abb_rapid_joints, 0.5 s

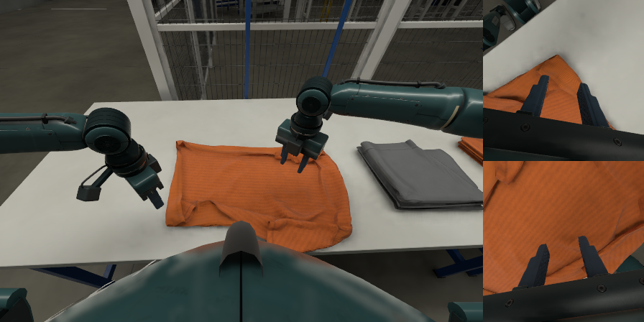R joints 90 38 -98 103 88 -82 -79, 455 -145 941, 2 1 -100, -60 -80 -2, 43. L joints 102 58 -114 127 87 -75 26, 353 221 933, -1 0 -100, 68 74 0, 42. Torso joints 414. Base. Head 0 48. Camera 108 0 1340, 67 0 -74, 0 -100 0
T_ROB_R: MoveAbsJ [90.2,38.4,-97.5,102.6,87.9,-81.9,-78.8], vmax, fine, tool0;
T_ROB_R: g_MoveTo 42.7;
T_ROB_L: MoveAbsJ [102.3,57.8,-114.3,127.1,87.1,-75.3,25.7], vmax, fine, tool0;
T_ROB_L: g_MoveTo 41.9;
Set_torso [414.1];
Set_base [0.0,0.0,0.0];
Set_head [-0.1,48.1];

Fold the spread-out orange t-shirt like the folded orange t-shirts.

T_ROB_R: MoveAbsJ [89.1,37.0,-99.7,112.8,85.1,-80.3,-81.4], vmax, fine, tool0;
T_ROB_L: MoveAbsJ [99.6,50.6,-114.5,122.4,86.4,-72.7,48.4], vmax, fine, tool0;
Set_torso [415.2];
Set_head [-0.2,48.1];
